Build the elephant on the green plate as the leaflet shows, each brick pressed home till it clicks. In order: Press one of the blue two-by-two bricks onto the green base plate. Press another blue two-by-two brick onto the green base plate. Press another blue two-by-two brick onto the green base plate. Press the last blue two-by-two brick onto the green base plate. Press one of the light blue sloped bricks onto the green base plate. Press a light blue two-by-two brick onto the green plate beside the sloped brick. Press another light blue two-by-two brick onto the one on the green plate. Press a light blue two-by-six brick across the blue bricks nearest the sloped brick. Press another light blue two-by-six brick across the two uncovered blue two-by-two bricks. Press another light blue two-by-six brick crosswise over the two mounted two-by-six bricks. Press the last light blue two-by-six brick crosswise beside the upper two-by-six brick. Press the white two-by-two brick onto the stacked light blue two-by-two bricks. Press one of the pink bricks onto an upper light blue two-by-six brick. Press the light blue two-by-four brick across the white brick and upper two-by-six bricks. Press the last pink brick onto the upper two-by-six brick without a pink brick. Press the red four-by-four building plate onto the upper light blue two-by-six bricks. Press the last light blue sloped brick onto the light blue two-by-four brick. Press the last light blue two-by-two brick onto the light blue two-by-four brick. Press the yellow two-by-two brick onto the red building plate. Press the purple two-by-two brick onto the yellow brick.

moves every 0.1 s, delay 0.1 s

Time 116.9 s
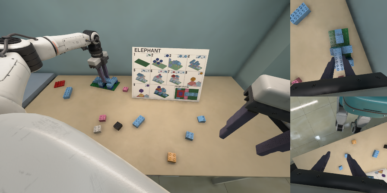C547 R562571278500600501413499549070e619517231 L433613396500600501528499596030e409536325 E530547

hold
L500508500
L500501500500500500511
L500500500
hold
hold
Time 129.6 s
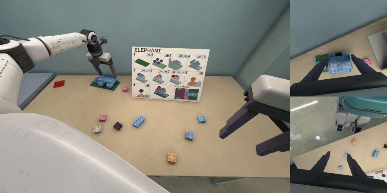C547 R562571277500600500413500549070e619517230 L436609404505598520596500473105e403535321 E530547

L503490470497496500500
L503492459495494501500
L504494451493493502500
L505495446490492502460
L506498444488491501460
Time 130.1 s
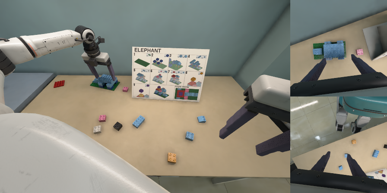C547 R562571277500600500413500549070e619517230 L437604386502599514598500481105e394534314 E530547

L505502443486490501460
L504506443485490501500
L504508443485490501460
L503507443486490500476
L503506443486490499500
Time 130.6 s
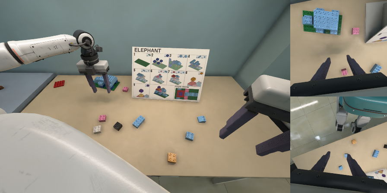C547 R562571277500600500413500549070e619517230 L440605356500600491600500499065e388536308 E530547

L502506443487490499500
L502506444488490499500
L502504447490491499500
L502503450492492498500
Re500500500 L501503458495493498500e487506477
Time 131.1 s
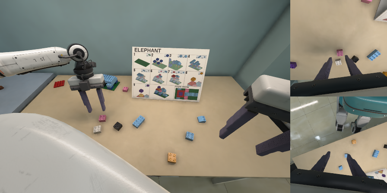C547 R562571277500600500413500549070e619517230 L442608326505596471598500517054e381537298 E530547

L501504467497495499500
L501506480498497500500
L500509490
L500506497
L500502499
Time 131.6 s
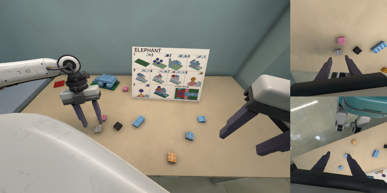C547 R562571277500600500413500549070e619516230 L442611311509594467597500526054e376539289 E530547

hold
hold
L499511500500500500492
L499521500
L499524500
L499520500
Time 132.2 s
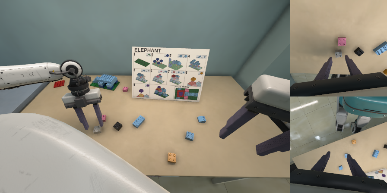C547 R562571277500600500413500549070e619516230 L442616310509594467597500525054e376539290 E530547

L500514500
L500507500
L500503500
L500501500500500500460
L500501500500500500460
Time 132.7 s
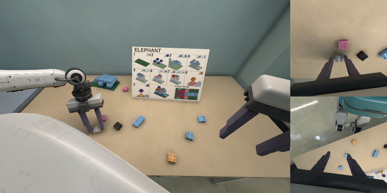C547 R562571277500600500413500549070e619516230 L442623310509594467597500525036e377538291 E530547

L500500500500500500469
hold
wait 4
L500493500
L500486501500501500500
L499484505500503500500
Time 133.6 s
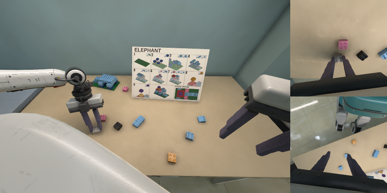C547 R562571277500600500413500549070e619516230 L442621310509594467597500525030e377538290 E530547

L497486511500506500500
L493487523500513500500
L490487533499519500500
L489487542499524500500
L488487546500528500500
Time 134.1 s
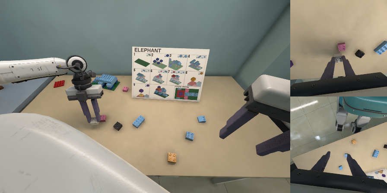C547 R562571277500600500413500549070e619516230 L439614320503594465600500507030e380538296 E530547

L487486547501531500500
Re500500500 L487487546501531501500e523492527
L489489545501531501500
L489490545501531500500
L489492544501531500500
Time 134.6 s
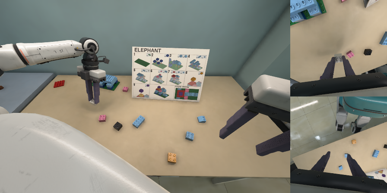C547 R562571277500600500413500549070e619516230 L432606345484594469588499453030e392535312 E530547

L489493544501531500500
L489495544501532500500
L489497544501532500500
L487498545501531500500
L486499546501531500500
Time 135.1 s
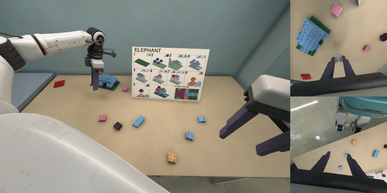C547 R562571277500600500413500549070e619516230 L426603369470594483547499412030e402533320 E530547

L485500547501531500500e512497507
L484500548501531500500e513496508
L485500546501528500500
L486501542501524500500
L488503534501519500500
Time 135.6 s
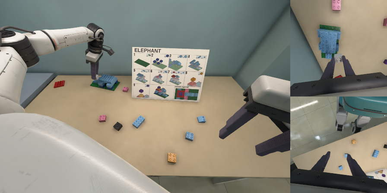C547 R562571277500600500413500549070e619517230 L418603394466594501493499400030e410532325 E530547

L491505525501514500500
L495509514
L498511505501502500500
L500508500
hold
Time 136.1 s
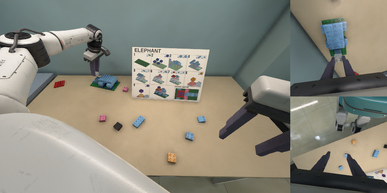C547 R562571277500600500413500549070e619517230 L414607405467594509473499404030e414534327 E530547

hold
hold
L502504500
L505508499501500500500
L504509499
L501507500
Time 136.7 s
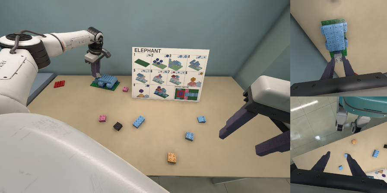C547 R562571277500600500413500549070e619517230 L415609404467594510473500404030e414535327 E530547

L499505501500500499500
L499503501
L499502500
L499502500
hold
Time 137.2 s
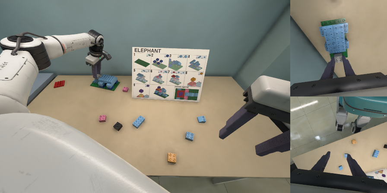C547 R562571277500600500413500549070e619517230 L415611405468594510473501404030e414536327 E530547

L499502500
L499505500
L500509500
L500511500
L499512500
L499512500
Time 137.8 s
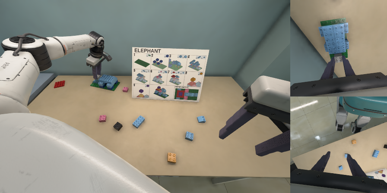C547 R562571277500600500413500549070e619517230 L415612405467594510473501404030e415537328 E530547

hold
hold
L500506500
L500501500500500500511
L500500500
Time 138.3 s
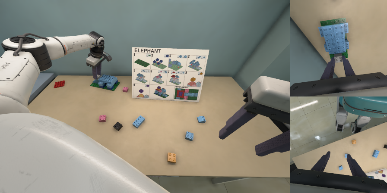C547 R562571277500600500413500549070e619517230 L415612405467594510473501404030e415536328 E530547

hold
hold
hold
hold
L500493500
L501486500
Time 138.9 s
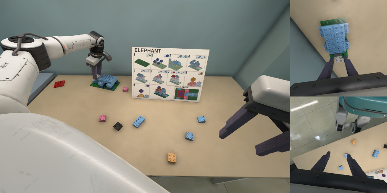C547 R562571277500600500413500549070e619517230 L415612405467594510473501404041e414536327 E530547

L508484498499499499500
L516486496499498499500
L528487492499497497500
L539488489498496493513
L546493485497495490500
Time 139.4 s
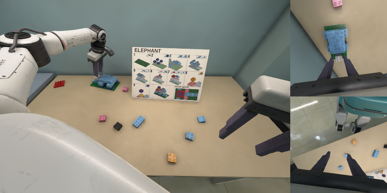C547 R562571277500600500413500549070e619517230 L424604402470595508476501403041e416533328 E530547

L549499482497495488500
L549507478497494488500
L548513477497493488500e498502498
L546515478498494488500
L543512480499495490500
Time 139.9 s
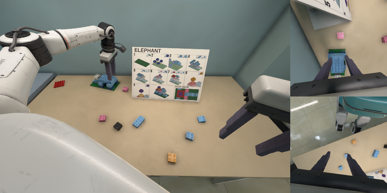C547 R562570277500600500413500549070e619516230 L448605393489599502486500401054e416532328 E530547

L537510483499496493500
L529509487499497495500
L518510493
L508510497
L502507499
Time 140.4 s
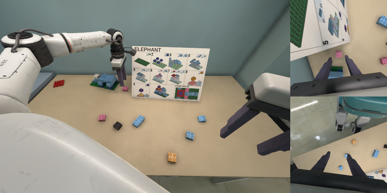C547 R562570277500600500413500549070e619516230 L466610385500600500492500400054e417534328 E530547

hold
hold
hold
L500509500500504500492
L500517500500509500500
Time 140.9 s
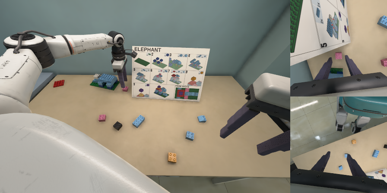C547 R562570277500600500413500549070e619516230 L466612385500600500492500400054e417535329 E530547

L500521501500507500500
L500520500500503500500
L501516500
L500511500
L500506500
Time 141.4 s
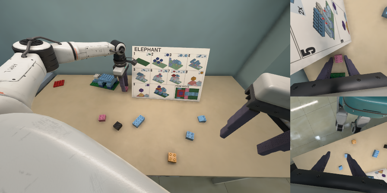C547 R562570277500600500413500549070e619516230 L467622385500600500483500401046e418539329 E530547

L500502500500500500460
L501500500500500500460
L501500500500500500469
L500500500
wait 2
L500492500
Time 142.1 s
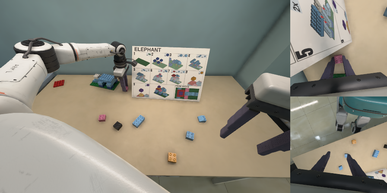C547 R562570277500600500413500549070e619516230 L467623385500600500483500401030e419539329 E530547

L499485500
L495482501
L490481502500501500500
L480478503499502500500
L471475504499502499500
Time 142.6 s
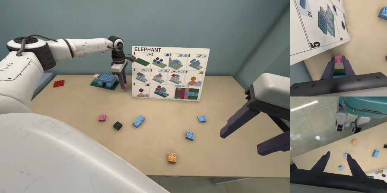C547 R562570277500600500413500549070e619516230 L464616385500600500483500402030e416537328 E530547

L465472506500502499500
L462472508500502500500e484487491
L458477510500503501500e488490494
L456484511500504501500
L456491511500504501500
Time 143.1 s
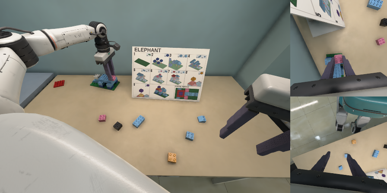C547 R562570277500600500413500549070e619516230 L445602389501600500478500402030e407532324 E530547

L459493511500503501500
L467496508500502501500
L476501506501502501500
L487507503
L496511501
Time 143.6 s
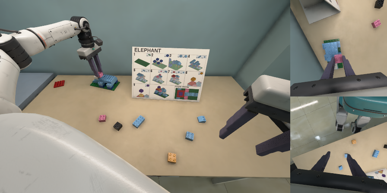C547 R562571277500600500413500549070e619517230 L426599393500600500472500404030e404533322 E530547

L500508500
hold
hold
hold
L500504501
L500508501
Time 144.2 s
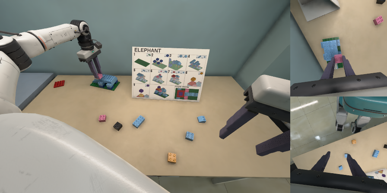C547 R562571277500600500413500549070e619517230 L425602394500600500472500404030e404534321 E530547

L500509500
L500507500
L500504501
L500503501
L499503500
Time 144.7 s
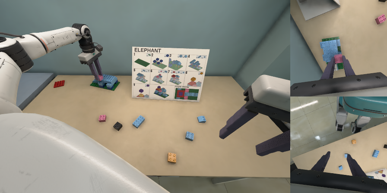C547 R562571277500600500413500549070e619517230 L425606394500600500472500404030e404535322 E530547

L499504500
hold
L499506500
L499510500
L499513500
L499514500499500500500
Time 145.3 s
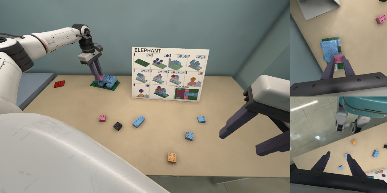C547 R562571277500600500413500549070e619517230 L424606395500600501472501404030e404535322 E530547

hold
hold
L499505500
L500498500
L501497500
L501497499
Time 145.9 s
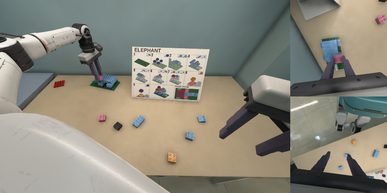C547 R562571277500600500413500549070e619517230 L425606394500600500472500404030e404535322 E530547

L500500499
L499502500
L499502500
L500502500
L500502500
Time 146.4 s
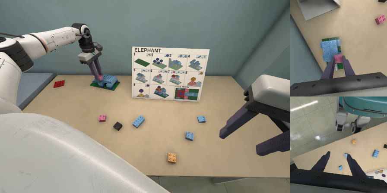C547 R562571277500600500413500549070e619516230 L424606394500600500472500404030e404535322 E530547

L500502500
L500505500
L500508500
L500509500
L500510500
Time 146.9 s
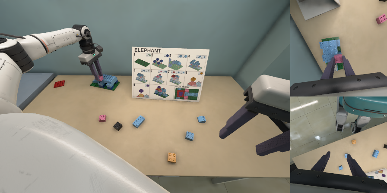C547 R562571277500600500413500549070e619517230 L424607394501600500472500404030e404535322 E530547

hold
hold
L500505500
L500501500500500500511
L500500500
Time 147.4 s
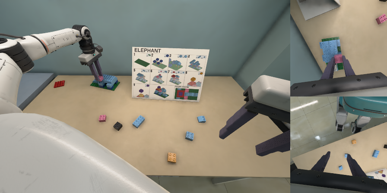C547 R562571277500600500413500549070e619517230 L424607394501600500472500404030e404535322 E530547

hold
hold
hold
hold
L500492500
L501485499
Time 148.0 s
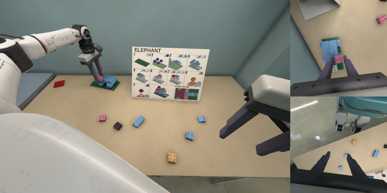C547 R562571277500600500413500549070e619516230 L425607394501600500472501404041e403535321 E530547

L505485494500498500500
L510488488500495500500
L518490480500491500500
L525492471499488501500
L530493465499485502500e490495492
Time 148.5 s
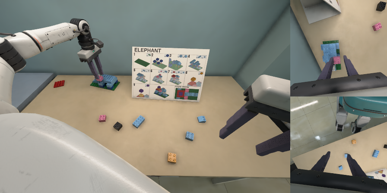C547 R562571277500600500413500549070e619516230 L429600389501600501480501402041e400534319 E530547

L533494463500483502500
L535497462500482502500
L535500462499481502513
L535503462498481503500
L535506462498480503500
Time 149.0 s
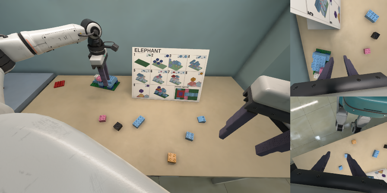C547 R562571277500600500413500549070e619517230 L449598367496600500515501401041e397533317 E530547

L535510463498479503500
L535512464498480503500e519496513
L535513464498480503500e521498514
L535513464498480503500e522501514
L535514463497480502500e525500514
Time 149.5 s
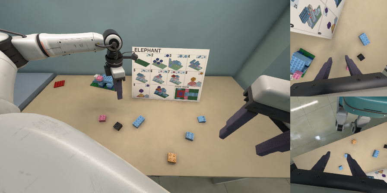C547 R562571277500600500413500549070e619517230 L468604347489599495550501413054e407532323 E530547

L536512463497481502500e527501514
L535509464498482502500e528501513
L533507466498484501500
L527505471499487500500
L522504476499490500500
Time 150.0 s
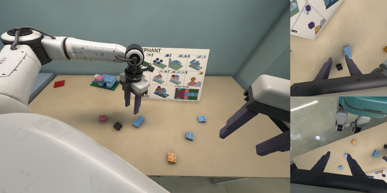C547 R562571277500600500413500549070e619516230 L485609330488599488574500432054e419532329 E530547

L514507485499494500500
L506509493
L501506498500499499500
L500502500
hold
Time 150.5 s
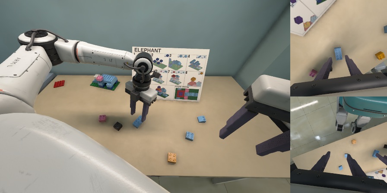C547 R562571277500600500413500549070e619516230 L492612322490599486580500440054e425534331 E530547

hold
L499511500500500500492
L498521499
L499523499
L500520499
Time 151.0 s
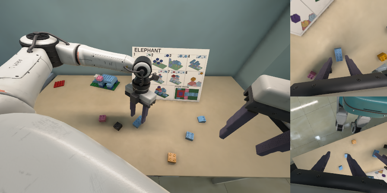C547 R562571277500600500413500549070e619517230 L492616322490598486580500440054e425536331 E530547

L500514500
L500508500
L500503500
L500501500500500500460
L500500500500500500460
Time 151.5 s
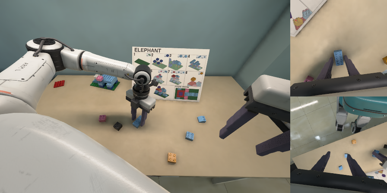C547 R562571277500600500413500549070e619516230 L492623322490599486580500440036e425539331 E530547

L500500500500500500469
hold
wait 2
L500493500
L499486501
L495484505500501500500
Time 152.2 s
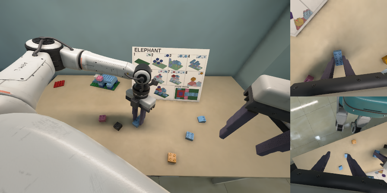C547 R562571277500600500413500549070e619517230 L492621322490599486580500440030e425538331 E530547

L490486511500504500500
L482488521500507500500
L474488530500510500500
L469488536500512500500
L466488539500514500500e480494491
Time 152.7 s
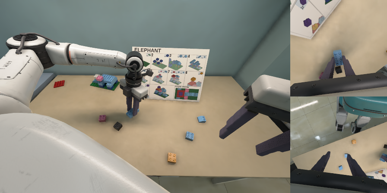C547 R562571277500600500413500549070e619517230 L482614332489599487572499431030e418535329 E530547

L465488540501516501500e481493491
L465488539501517500500e483494491
L465488540501517500500
L465487540500518500500
L466487540500519501500
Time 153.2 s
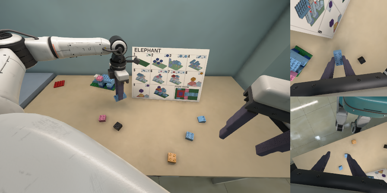C547 R562571277500600500413500549070e619517230 L463607354486599491548499413030e407533324 E530547

L465488540501519501500
L465488540501520500500
L465488540501520500500
L465490540501519501500
L465491541501519501500
